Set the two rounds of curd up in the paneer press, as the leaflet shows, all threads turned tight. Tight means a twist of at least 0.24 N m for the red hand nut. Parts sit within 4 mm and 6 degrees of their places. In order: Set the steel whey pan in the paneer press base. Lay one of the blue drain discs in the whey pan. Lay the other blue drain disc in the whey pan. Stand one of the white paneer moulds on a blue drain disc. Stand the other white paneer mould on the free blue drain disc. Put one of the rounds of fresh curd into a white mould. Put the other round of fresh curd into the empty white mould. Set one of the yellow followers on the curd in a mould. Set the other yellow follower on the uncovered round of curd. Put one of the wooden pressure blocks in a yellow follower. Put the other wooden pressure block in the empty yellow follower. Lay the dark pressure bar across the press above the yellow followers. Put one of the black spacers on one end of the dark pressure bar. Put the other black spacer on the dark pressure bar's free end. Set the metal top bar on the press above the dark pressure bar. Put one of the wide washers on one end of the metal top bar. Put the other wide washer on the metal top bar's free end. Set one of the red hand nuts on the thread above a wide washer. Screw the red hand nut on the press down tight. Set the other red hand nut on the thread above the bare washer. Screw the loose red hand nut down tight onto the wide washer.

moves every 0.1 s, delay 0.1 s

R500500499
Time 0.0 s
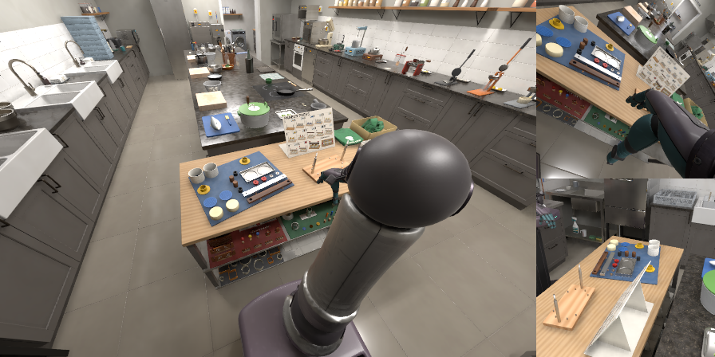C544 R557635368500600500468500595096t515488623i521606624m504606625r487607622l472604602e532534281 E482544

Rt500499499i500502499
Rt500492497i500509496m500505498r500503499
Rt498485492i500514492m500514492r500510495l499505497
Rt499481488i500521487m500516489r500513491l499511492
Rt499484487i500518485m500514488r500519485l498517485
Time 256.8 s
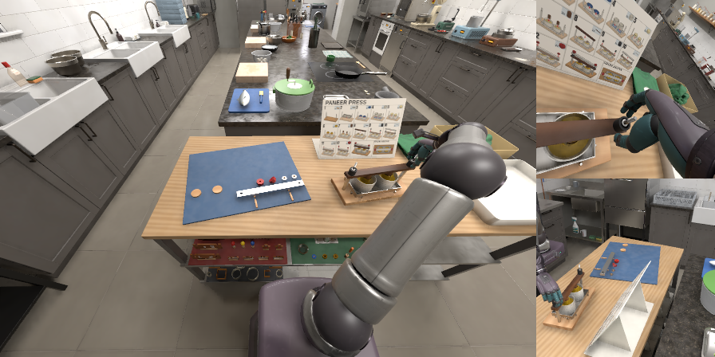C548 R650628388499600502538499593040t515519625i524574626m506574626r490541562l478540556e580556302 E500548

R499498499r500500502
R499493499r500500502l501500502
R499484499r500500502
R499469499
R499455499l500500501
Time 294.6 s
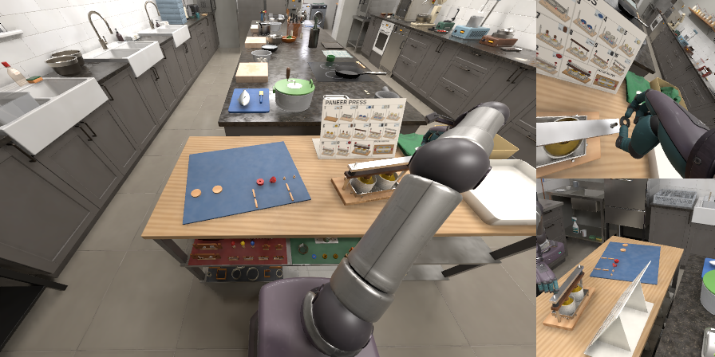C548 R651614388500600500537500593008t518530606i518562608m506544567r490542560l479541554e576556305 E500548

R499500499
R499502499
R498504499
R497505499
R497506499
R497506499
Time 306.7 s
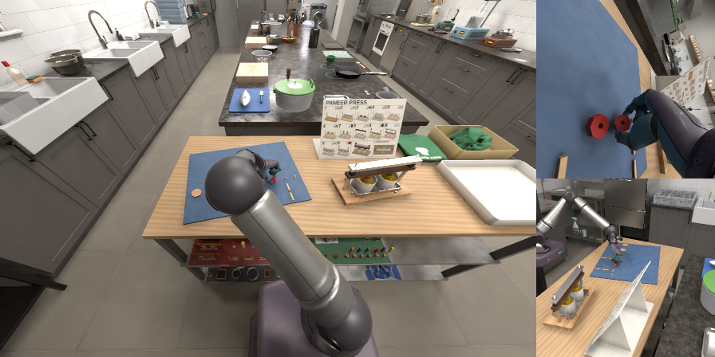C548 R503658389538592486535499594016t515525624i516569625m506544570r490540562l479539556e485560297 E500548

R501498499m500500497r500500497l500500498
R501493499
R501487499m500500497r500501498l500501498
R501483499501502502500
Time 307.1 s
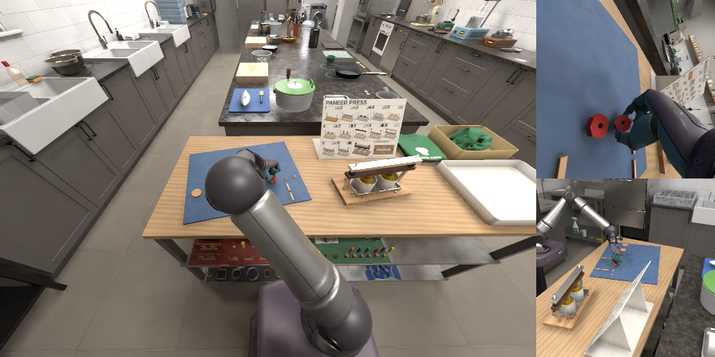C548 R503658389538592486535499594016t515525625i515569625m507544566r490540559l479540553e485559296 E500548

R502482499503504504500
R502486498505507506500m500501498r500501499l500501499
R503492498508509509500
R503496498509511511500
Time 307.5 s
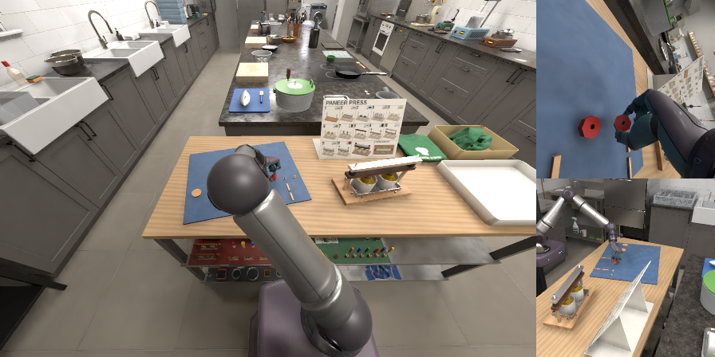C548 R503653389534593487538498592016t515525625i515569625m507544564r490541557l478541552e487557295 E500548

R503498498511512512500r499501499l500501499
R503499497511513513500
R504499497512514514500
R504499497512515515500
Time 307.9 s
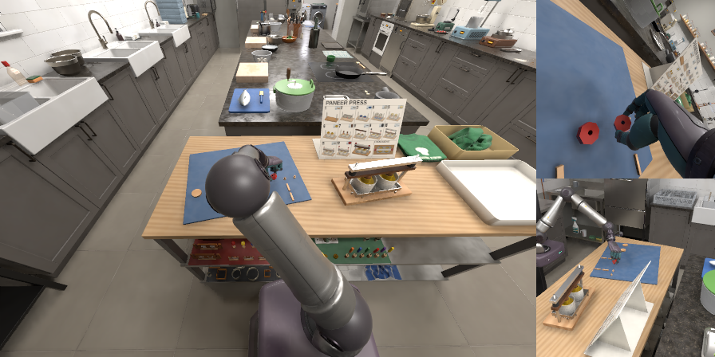C548 R503653389521598494550494586016t515525625i515569625m507545563r490542556l478542551e487555292 E500548

R504499497513515515500
R504500497513515515500
R504499497513515515500
R503500497513515515500
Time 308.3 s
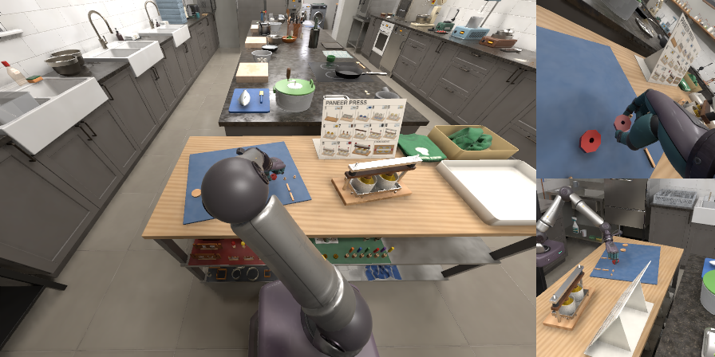C548 R504653389505600506564492576016t515525625i515569625m507545563r490542556l478542551e486554289 E500548

R503500496512514514500
R503500497511513513500
R503500497510512512500
R503500497509511511500
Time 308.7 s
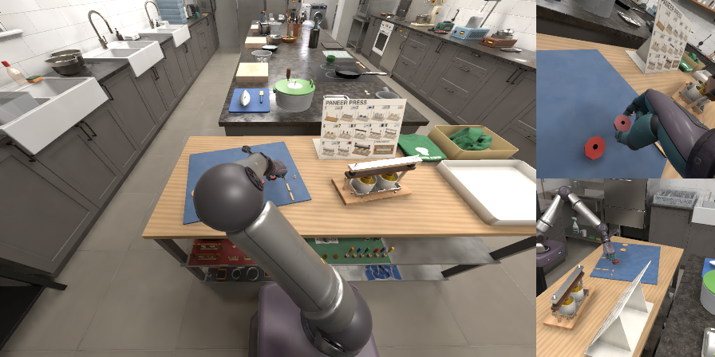C548 R504653389491598519577494564016t515525625i515569625m507545563r490542556l478542551e484554286 E500548

R502500497509511510500
R502500497508510509500
R502502497507508508500
R502507498505506506500
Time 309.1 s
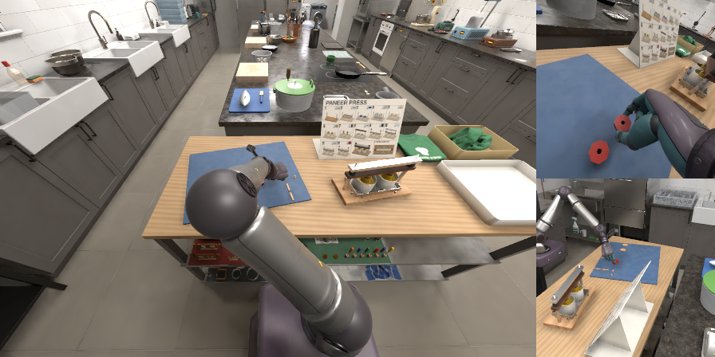C548 R504653389483594530584498554016t515525625i515569625m507545563r490542556l478542551e482555284 E500548

R501513498
R501516499
R501515499t500513497r500501499
R501511499
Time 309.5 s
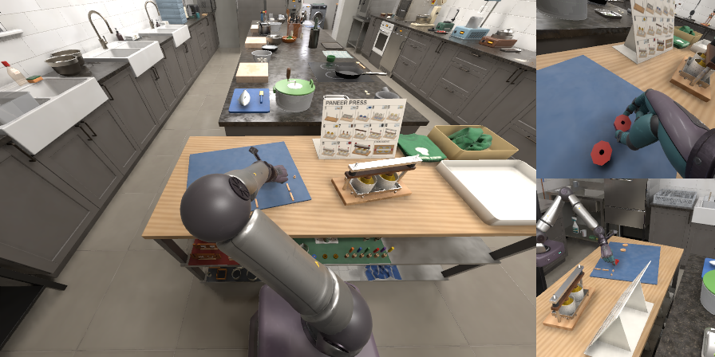C548 R504656389480591535587500549016t515525625i515569625m507545563r490542556l478542551e480558284 E500548

Rt500510498i502490498r500501500
Rt501503499i501497499r500500501
Rt501499500i500501500
Rt500497500i499503500r500499500
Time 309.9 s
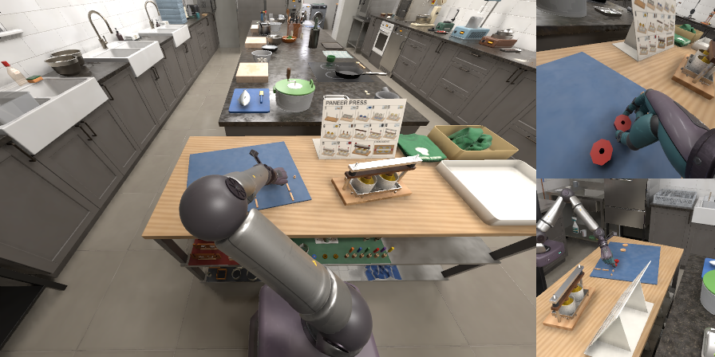C548 R504659389480591535587500549016t515525625i515569626m507545563r490543556l478542551e478559285 E500548

Rt500495500i500505500
Rt500491500i500508500m500499505r500498504l500498503
Rt500494500i500505500m500498507r500499504
Rm500499507l501498506
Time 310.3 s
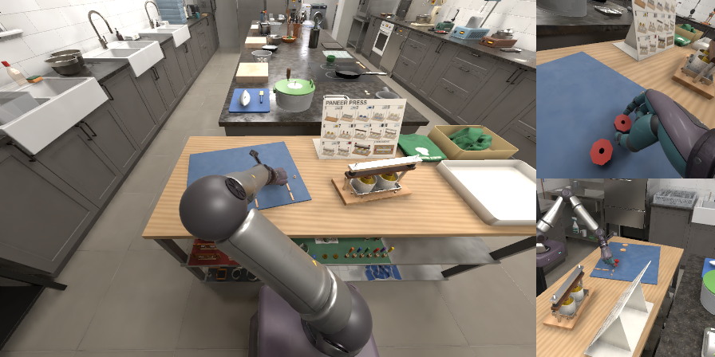C548 R504659389480591535587500549023t515521625i515574625m507545563r490542556l478542551e478559285 E500548

Rm500500506r500499505l501499503
Rm500501504r500499505
Rm500501503r500500504l500500502
Rr500500502
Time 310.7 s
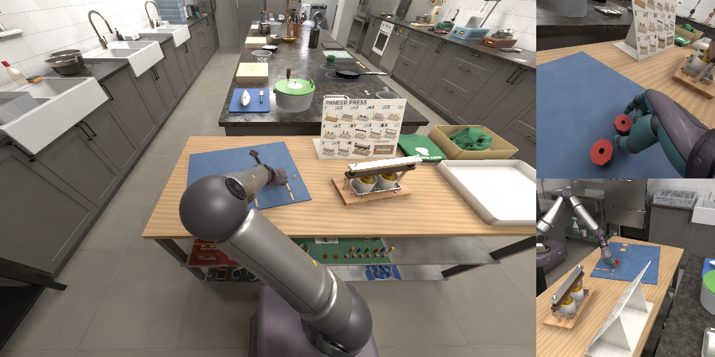C548 R504659389480591535587500549029t515516625i515577625m507543573r490540564l478539556e478559285 E500548

R501498499
R501495499r500500501l501500502
R501491499
R501483499
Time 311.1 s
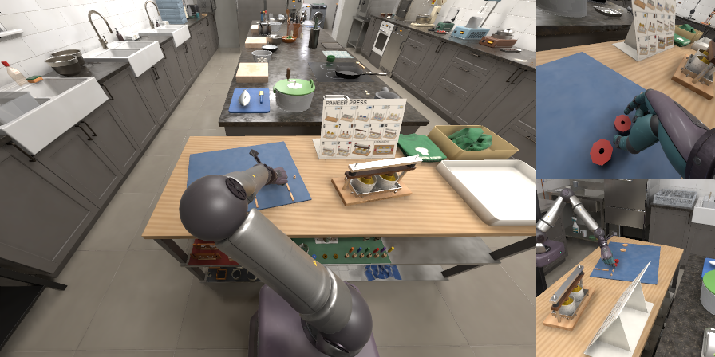C548 R504659388480591535587500549029t515516625i515577625m507544574r490540566l479539559e479559285 E500548

R501477500
R501477500
R501482499
R501488499
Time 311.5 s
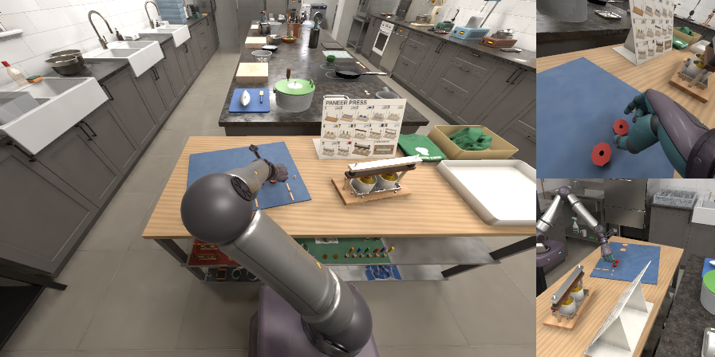C548 R504652389480591535587500549029t515516625i515577625m507544574r490540566l479539559e481556283 E500548

hold
hold
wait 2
R501498500499500499500
R500496500496500498500
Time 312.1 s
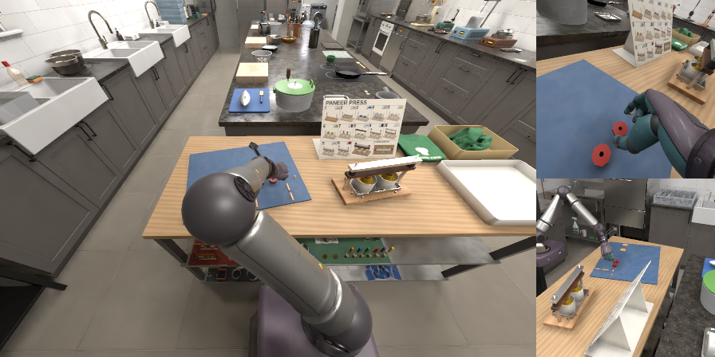C548 R504650389480591535587500549029t515516625i515577625m507544574r490540566l479539559e482554282 E500548

R500494501492500495500
R500492501488500493500
R500491503484500491500
R499490503481500490500
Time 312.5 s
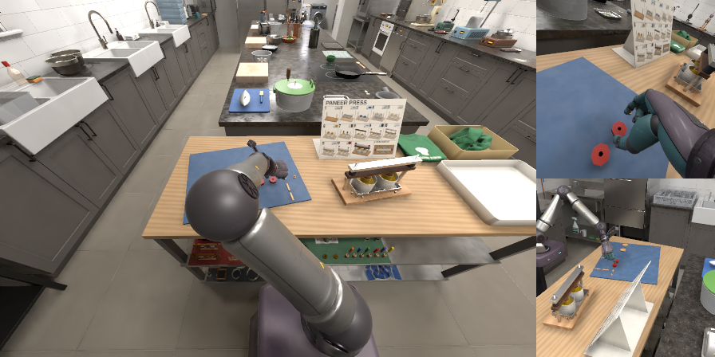C548 R504649389483594531587500549029t515516625i515577625m507544574r490540566l479539559e484554283 E500548

R499490503481500490500
R499490502482501490500
R499492501486500492500
R500493501490500495500
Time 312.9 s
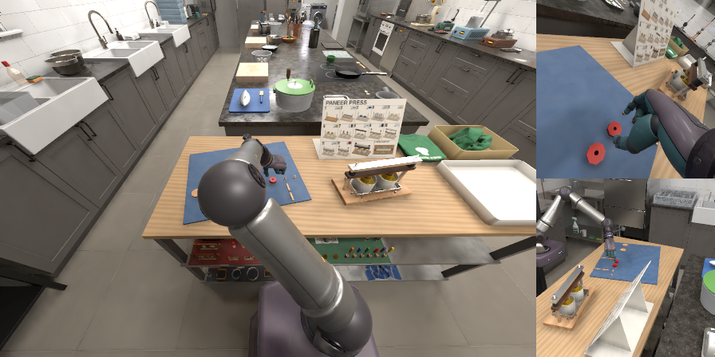C548 R504647389494599512587500549029t515516625i515577625m507544574r490540566l479539559e486555289 E500548

R500496500494500497500
hold
hold
R501499499
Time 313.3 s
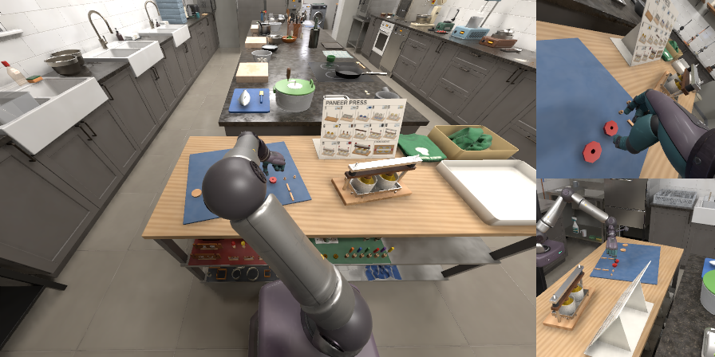C548 R504645389500600501587500549029t515516625i515577625m507544574r490540566l479539559e486556292 E500548

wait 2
Ri500501500m500500501
Rt500494501i502508501m499500512
Rt500483501i504518501m498512533
Rt500476499i506521500m499541546
Rt500479497i506517498m501554536
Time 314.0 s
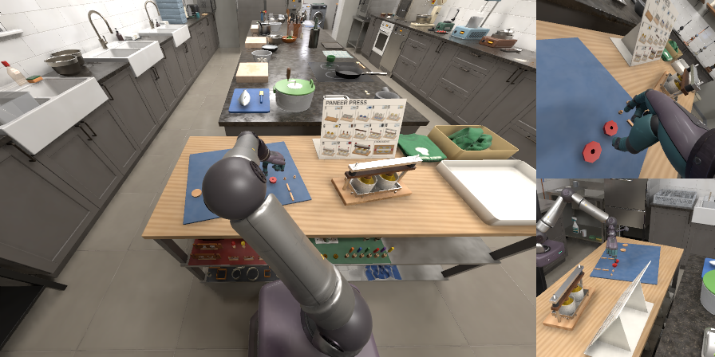C548 R504645389500600500587500549042t515509626i517587627m505545590r490540566l479539559e486556292 E500548

Ri505510498m502547515
Rm501526502
Ri501504499
hold
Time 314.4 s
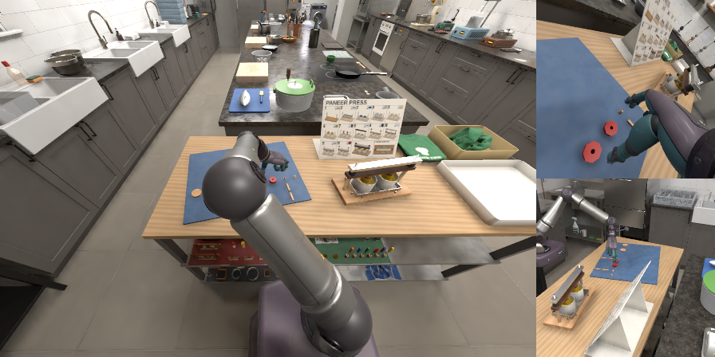C548 R504645389500600500587500549096t515489623i523603625m506600626r490540566l479539559e486556292 E500548

R501502499t500516502i500489501m500489500
R501509499500499500500t500518502i500486501
R502515499t500515501i500488500m500490499
R502519499500498501500t500511500i500490500m500489500
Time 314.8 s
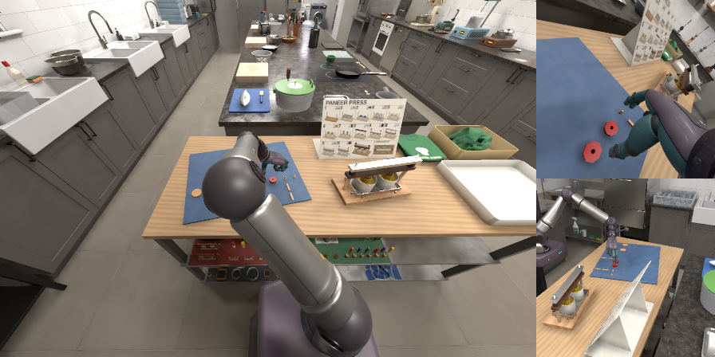C548 R504645389500600500587500549087t515497624i523597626m506599626r490540566l479539559e485557293 E500548

R502517499t500512500i500489500m500488500
R501511499t500506500i500489500m500488500
Rt500504500i500496500m500494500
Rt500502500i500496500m500495500
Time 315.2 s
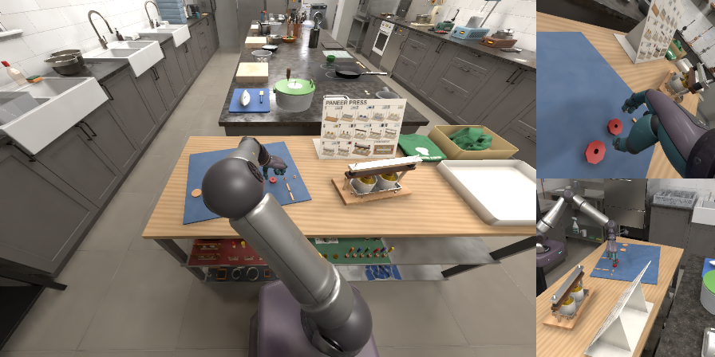C548 R504651389500600500586500550053t515514625i523581626m506583626r490540566l479539559e484558294 E500548

R501500499t500503500m500496500
Rm500498499
Rm500498500
R501501499
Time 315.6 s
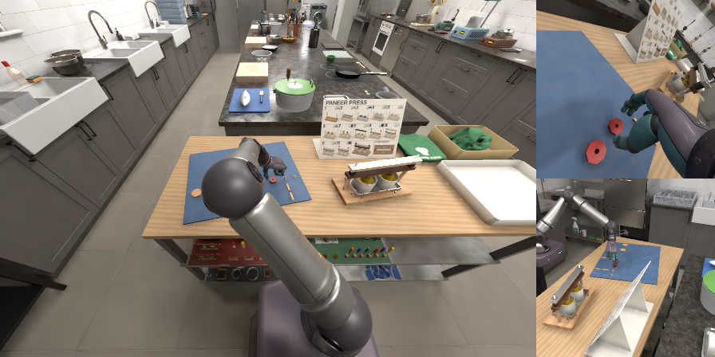C548 R504652389499600500586500550046t515516625i523577626m506578625r490540566l479539559e484559294 E500548

R501504499
R501509499
R501515499500499499500
R501518499
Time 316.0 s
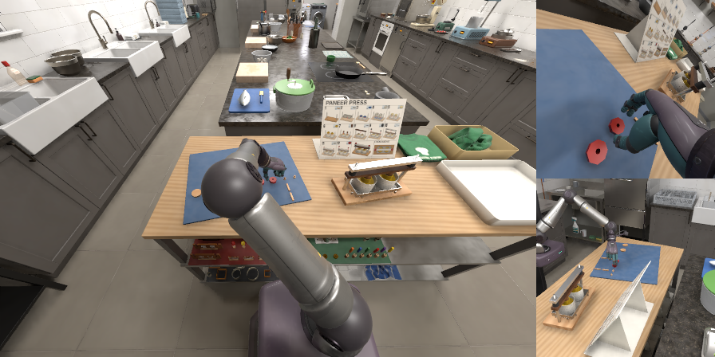C548 R504654389499600500586500550045t515517625i523577626m506577626r490540566l479539559e484559294 E500548

R501517499
R501512499t500505500i500494500m500494500
hold
Rt500505500i500494500m500494500
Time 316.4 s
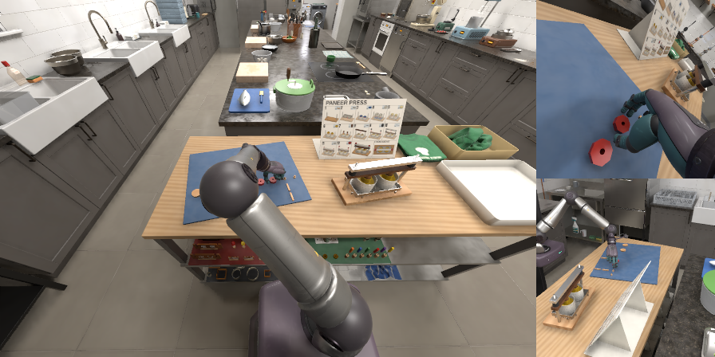C548 R504659389501600500586500551039t515519625i523574626m506573626r490540566l479539559e482562296 E500548

Rt500505500i500494500m500494500
Rt500505500i500494500m500494500
Rt500502500i500496500m500494500
Rt500505499i500497499m500498499
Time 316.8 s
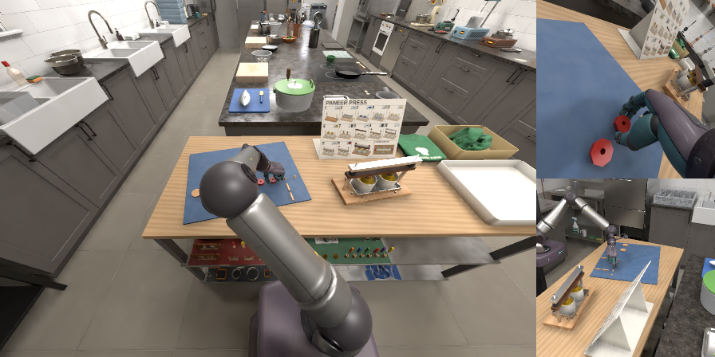C548 R504659389500600500586500551030t515523625i524568626m506568626r490540566l479539559e482562296 E500548

Rt501512497i500495498m500496498r500500498l500500498
Rt502519495i499492498m500494497r500500497
R501497499t502519495i499491498m500493497r500500497l501500497
R501490499i498489497m500491496r500500497
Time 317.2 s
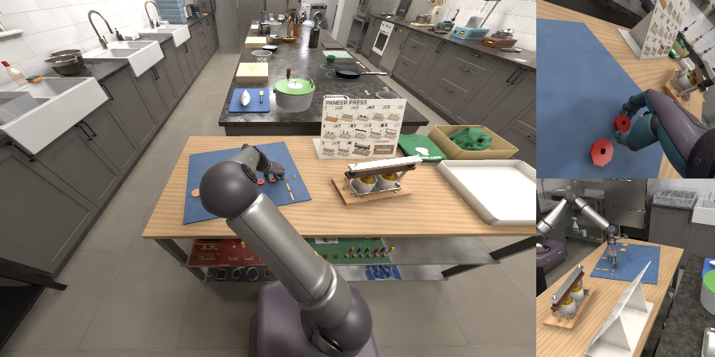C548 R504659389500600500586500551027t515525624i524568626m506566625r490540564l479539558e482562296 E500548

R502484499m500491497r500500497l501501498
R504480499500497500500m500492497r500500497l500500498
R509478498500493500500r500500497l500500498
R516475497500487500500
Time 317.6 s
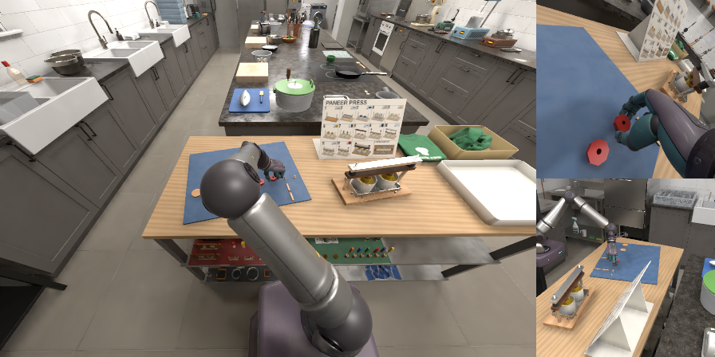C548 R505655389500600500585500552027t515525624i524567626m506566625r490540561l479540555e483560295 E500548

R522473495500482500500r500501497l500501498
R528472495500478500500
R531473494500476500500
R533475494501475500500r500501499l500501499
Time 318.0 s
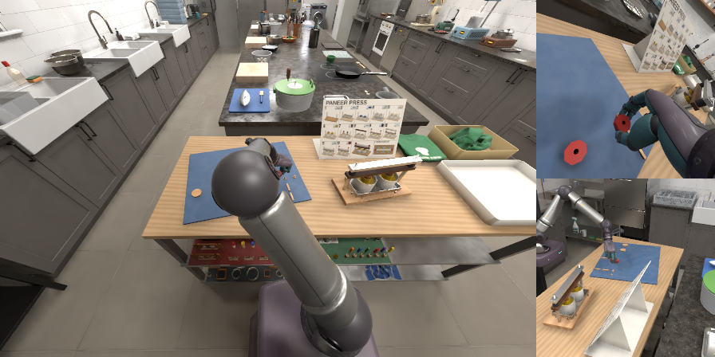C548 R511647388500600500573500568027t515525624i524567626m506566625r490541558l479541552e491552291 E500548

R533477494501474500500
R532479494501474500500
R532480494500474500500r499501499l500501499
R531481494500475500500
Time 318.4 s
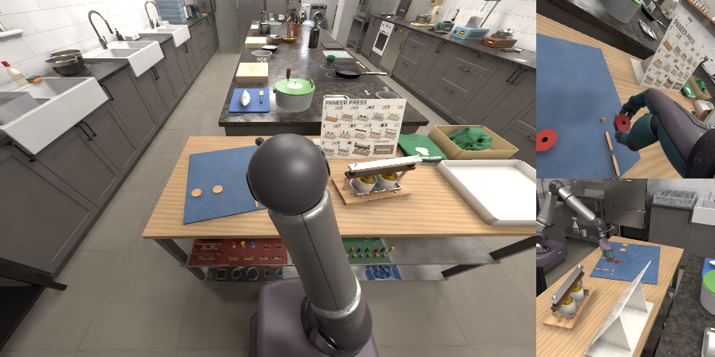C548 R521640387500600500551500586027t515525624i524567626m506566625r490542557l478542552e505542287 E500548

R531480494500475500500
R530480494500475500500
R530480494500474500500
R530480495500474500500
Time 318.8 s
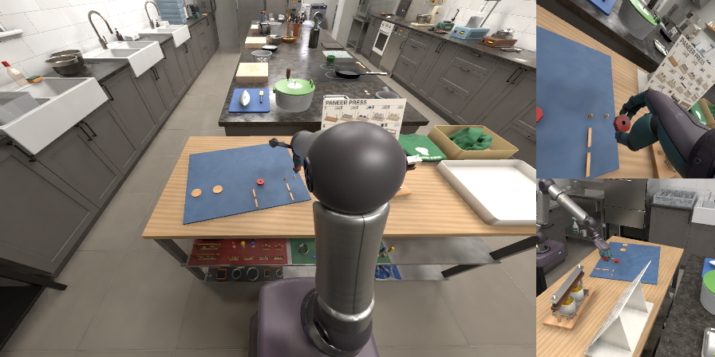C548 R529635385500600500529500596027t515525624i524567626m506566625r490542556l478542551e521536283 E500548

R529481495501474500500
R529481495501474500500
R529481495501474500500
R529480495501474500500
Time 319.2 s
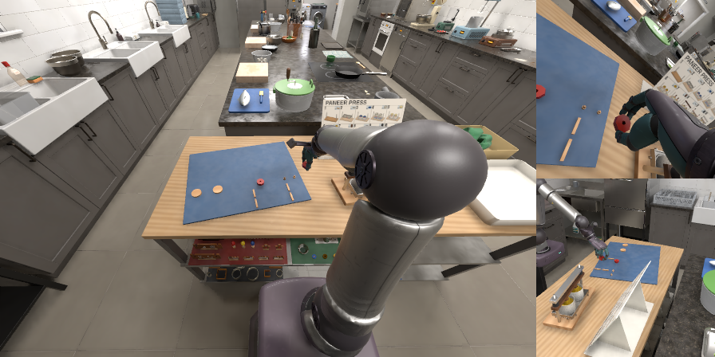C548 R539629384500600500498500600027t515525624i524567626m506566625r490542556l478542551e535534280 E500548

R529480495501474500500
R528481495501474500500
R528482495500474500500
R528482495500474500500
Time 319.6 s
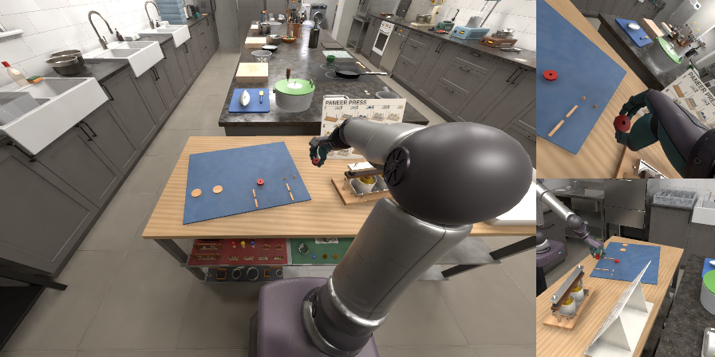C548 R548623383501600500470500595027t515525624i524567626m506566625r490542556l478542551e543533279 E500548

R529482494500474500500
R530482494500474501500
R530481494500474501500
R530481494500474501500
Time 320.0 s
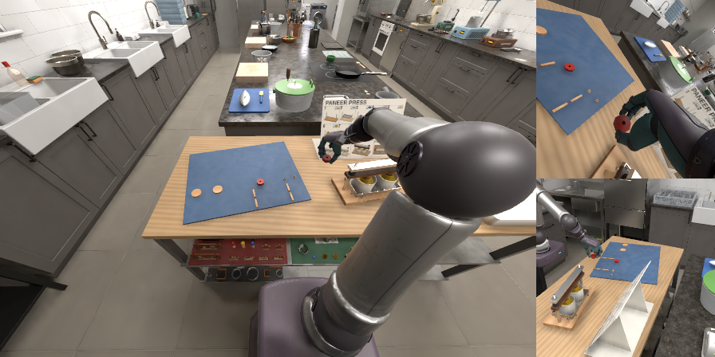C548 R557617381500600500444500583027t515525624i524567626m506566625r490542556l478542551e548535281 E500548

R531480494500474500500
R532480494500474500500
R532481494500475500500
R532482494500475500500t503518495r500501500
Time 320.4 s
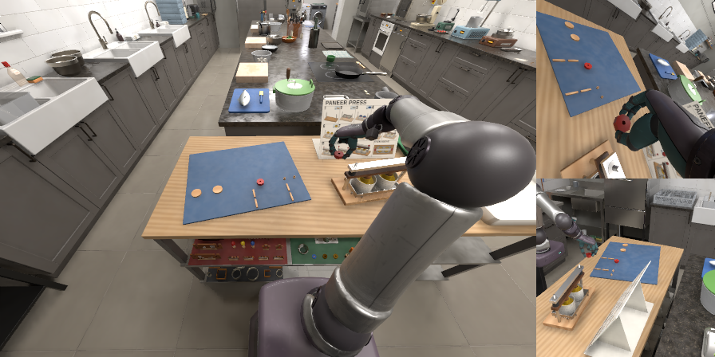C548 R567611380500600501423500564027t515525624i524567626m506566625r490542556l478542551e555537286 E500548

R532484494500475500500
R532486494499475500500
R529490494499477500500
R523495495499480500500
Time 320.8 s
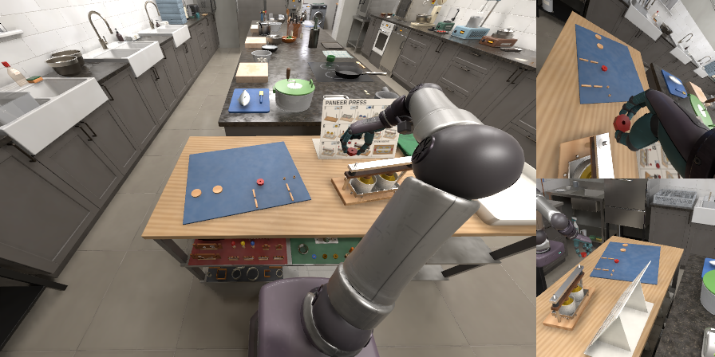C548 R577606378500600501408500540027t516525624i524567626m506566625r490543556l478542551e562542292 E500548

R517500496500485500500
R511505497500491500500
R506507498
R502505499500498500500
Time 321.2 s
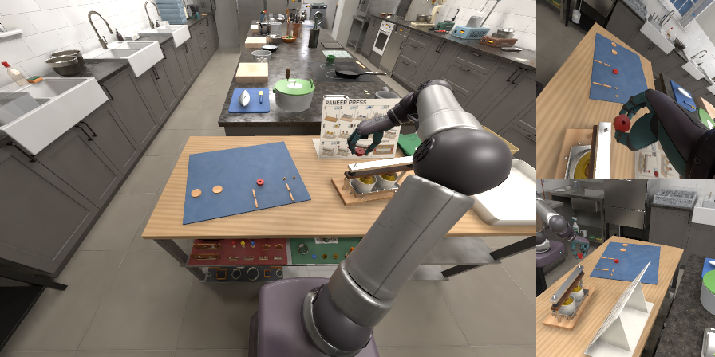C548 R582606377500600500403500526027t516525624i524567626m506566625r490543556l478542551e568547297 E500548

R500502499
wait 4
R499499499
hold
hold
R499500498
R499502498
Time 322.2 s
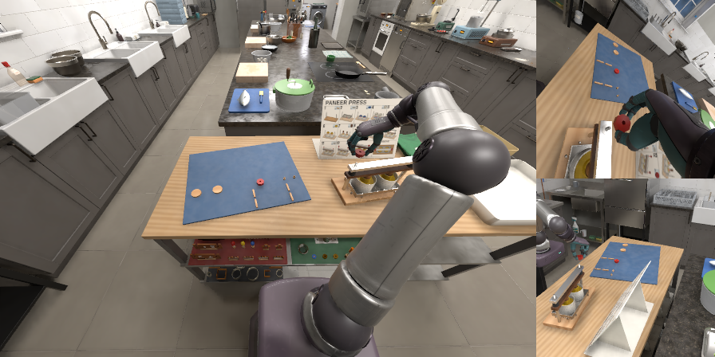C548 R582607377500600500403500524027t516525624i524567626m506566625r490543556l478542551e569547297 E500548

R500504497
R501505497
R501506497
R501507497
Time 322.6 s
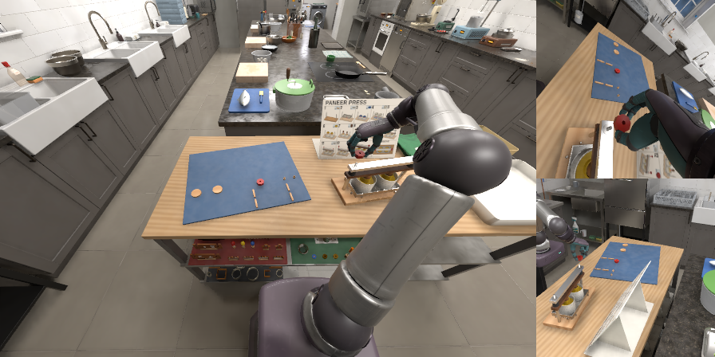C548 R583609377500600500403500524027t516525624i524567626m506566625r490543556l478542551e569547297 E500548

R500507497
R500507497
R500506497
R500506497
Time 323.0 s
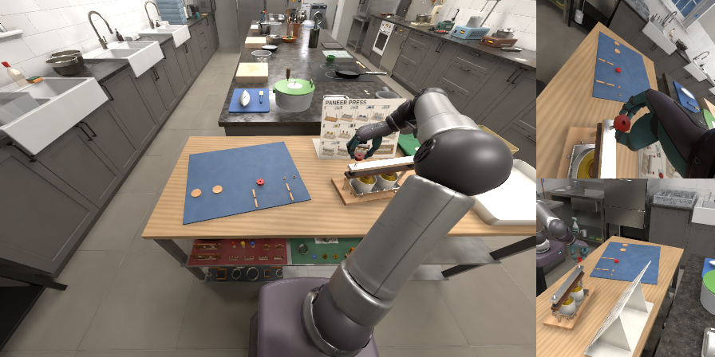C548 R583611376500600500403500524027t516525624i524567626m506566625r490543556l478542551e569547297 E500548

R500507498
R500507498
R500507498
R500507498
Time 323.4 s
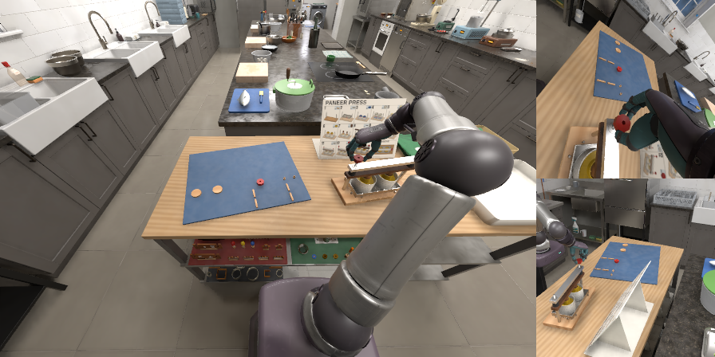C548 R583613376500600500403500524027t516525624i524567626m506566625r490543556l478542551e569547297 E500548

R500507498
R500507499
R500499499
hold
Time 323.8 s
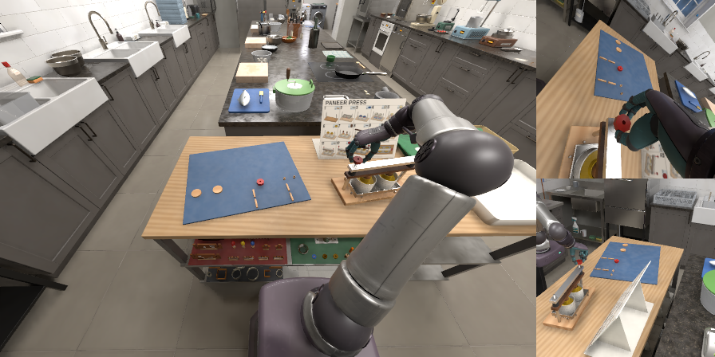C548 R583615376500600501403500524027t516525624i524567625m506566625r490543556l478542551e569547297 E500548

hold
Rt501518496m500493498
hold
hold
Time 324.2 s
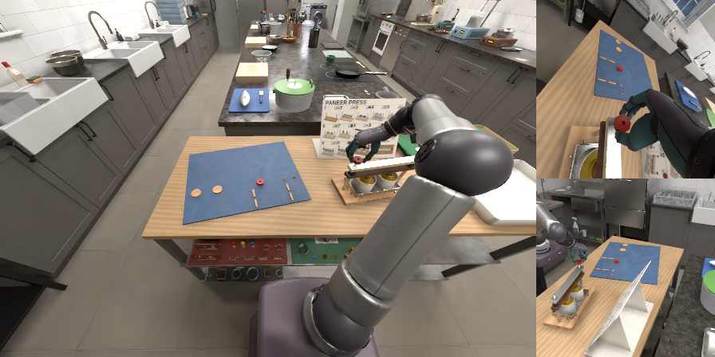C548 R583615376500600500403500524027t515524624i524567625m506566625r490543556l478542551e569547297 E500548

R500494499
R500489499
R499483499
R499480500
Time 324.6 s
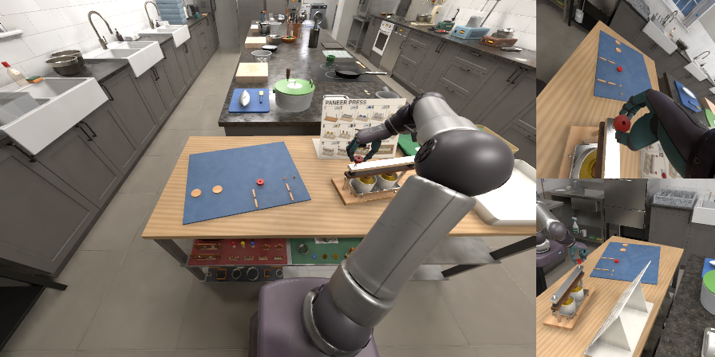C548 R583613376500600500403500524027t515525624i524567625m506566625r490543556l478542551e569547297 E500548

R497482502
R496488505
hold
R498497503t503518495
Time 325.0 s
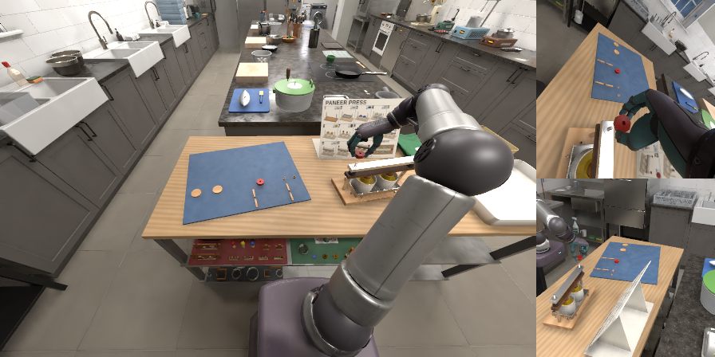C548 R582608377500600500403500524027t515525624i524567625m506566625r490543556l478542551e569547297 E500548

hold
hold
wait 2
R500501498
R500503497
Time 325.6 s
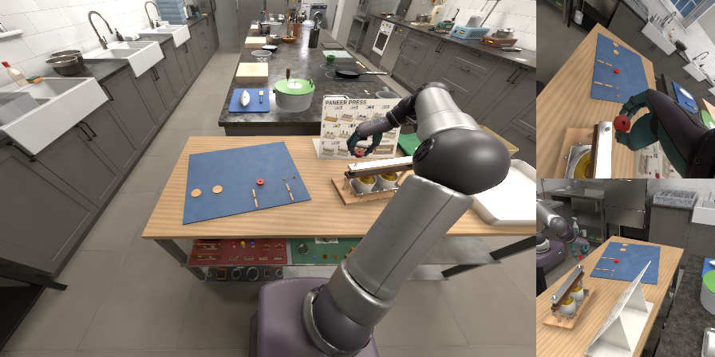C548 R582608377500600500403500524027t515525624i524567625m506566625r490543556l478542551e569547297 E500548

R501504497
R501505497
R501506497
R501507496
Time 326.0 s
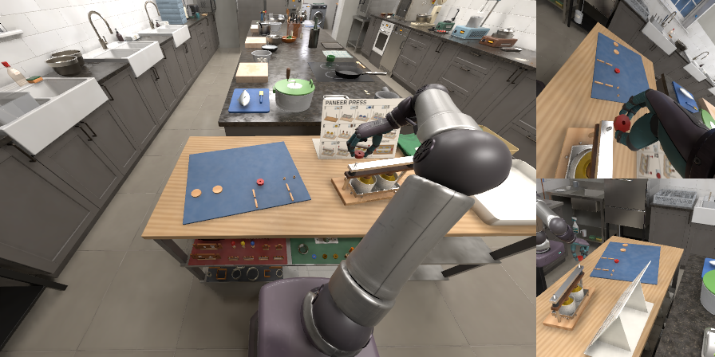C548 R582609377500600500403500524027t515525624i524567625m506566625r490543556l478542551e569547297 E500548

R501507497
R502506497
R501506497
R501507497
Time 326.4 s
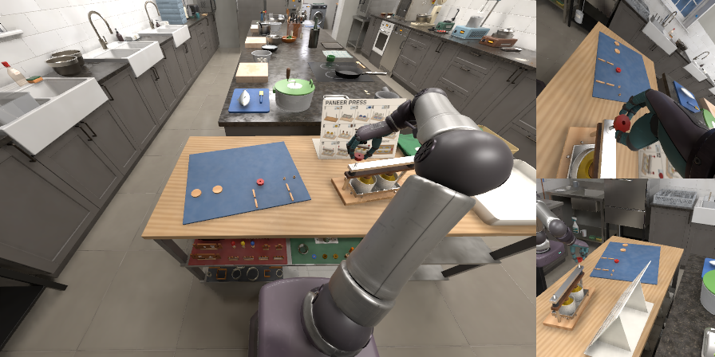C548 R583611376500600500403500524027t515525624i524567625m506566625r490543556l478542551e569547297 E500548

R500507498
R500506498
R500506498
R500506498
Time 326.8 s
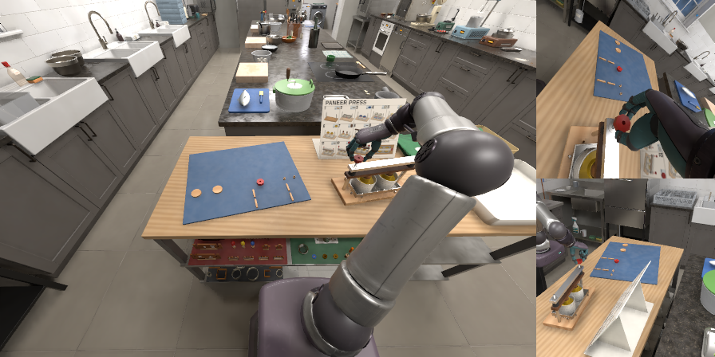C548 R583613376500600500403500524027t515525624i524567625m506566625r490543556l478542551e569547297 E500548

R500507499
R500507499
R500507499
R500507499
